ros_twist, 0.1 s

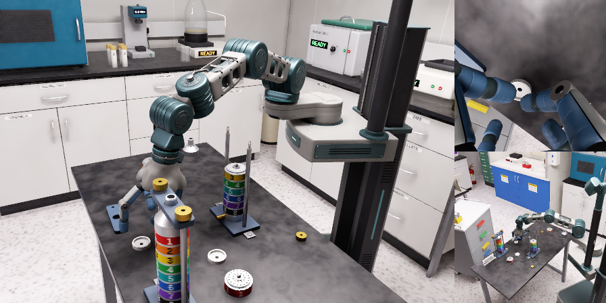R 609 463 55, 17 7 -98, -40 92 0, 47, tips 0 -33 128, -4 0 146, 0 33 127, -73 0 158. Base. Camera 539 1201 573, -11 -90 -42, -99 11 4

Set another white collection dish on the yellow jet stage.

twist: {linear: {x: 0.001, y: 0.002, z: -0.107}, angular: {x: 0.00, y: 0.00, z: 0.00}}
gripper: {position: 0.047}
thumb: {thumb_x: 0.000, thumb_y: 0.000, thumb_z: 0.000}
index: {index_x: 0.000, index_y: 0.000, index_z: 0.000}
middle: {middle_x: 0.000, middle_y: 0.000, middle_z: 0.000}
ring: {ring_x: 0.000, ring_y: 0.000, ring_z: 0.000}
cmd_vel: {linear: {x: 0.000, y: 0.000}, angular: {z: 0.00}}
